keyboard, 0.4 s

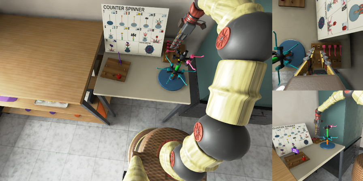R 249 595 602, -20 98 1, 13 1 99, 19. Base. Camera 731, 0 91 42, 100 0 0

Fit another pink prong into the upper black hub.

> a13 f41 w32
